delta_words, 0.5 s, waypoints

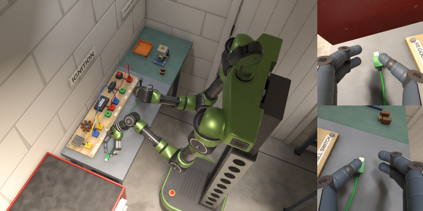R 16 1573 1168, 32 60 74, 94 -29 -17, 28, tips 0 -23 145, 12 22 146, -12 22 147. L -182 1572 704, -30 60 -74, -78 29 55, 28, tips 0 23 146, 12 -22 147, -12 -22 147. Base. Camera 1631, 5 84 55, 100 -6 0

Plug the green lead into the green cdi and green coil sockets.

R left 15 down 39 away 7 tipleft 1 open 1t500500500i500500500m500500500 L left 11 down 39 away 4 tipaway 1 open 1t500500500i500500500m500500500 B500500500
